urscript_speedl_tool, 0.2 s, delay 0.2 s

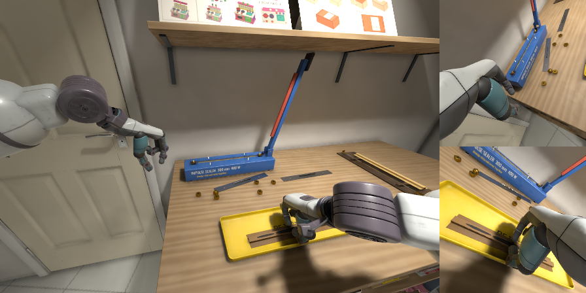R 230 436 303, 5 100 2, -10 -2 99, 5, tips 24 39 133, 28 73 136, 9 56 78. L -222 269 428, 1 100 0, -49 0 -87, 14, tips 21 -34 153, 23 -83 154, 8 -54 93. Base. Head 14 26. Camera 449, 0 44 90, 100 0 0

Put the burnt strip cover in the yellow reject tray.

speedl(in_tool([0.000, 0.000, -0.016, 0.00, 0.00, 0.00]), a=5) # right
rq_move(233) # right
set_thumb([0.000, 0.000, 0.000]) # right
set_index([0.000, 0.000, 0.000]) # right
set_middle([0.000, 0.000, 0.000]) # right
speedl(in_tool([0.000, 0.000, 0.000, 0.00, 0.00, 0.00]), a=5) # left
rq_move(225) # left
set_thumb([0.000, 0.000, 0.000]) # left
set_index([0.000, 0.000, 0.000]) # left
set_middle([0.000, 0.000, 0.000]) # left
set_base([0.000, 0.000, 0.00])
set_head([0.00, 0.00])
